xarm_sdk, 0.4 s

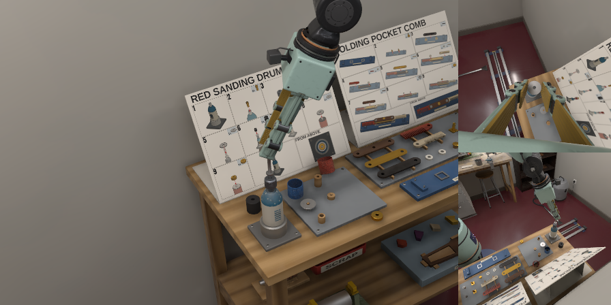R 712 -367 264, 37 -20 -91, -47 -88 0, 38. Camera 1191 562 994, -31 -75 -58, -89 44 -10
arm.set_servo_cartesian([712.2, -366.8, 263.7, -180.0, -25.0, -28.3])
arm.set_gripper_position(186)

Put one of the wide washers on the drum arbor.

arm.set_servo_cartesian([711.9, -366.3, 253.1, -180.0, -25.0, -28.3])
arm.set_gripper_position(166)
